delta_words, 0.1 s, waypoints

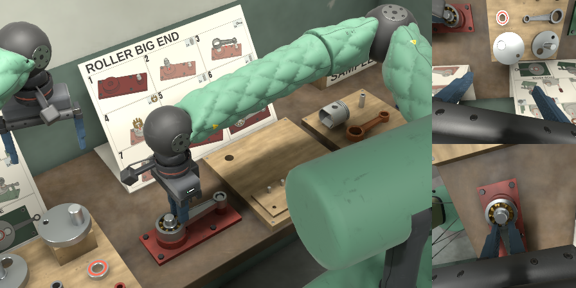R -114 824 755, 0 100 0, -57 0 82, 17. L -340 661 773, -5 100 0, -94 -5 -33, 110. Camera 1743, -3 65 76, 100 5 0

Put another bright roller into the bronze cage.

R right 4 up 18 away 3 cw 1 L near 1 tipaway 0
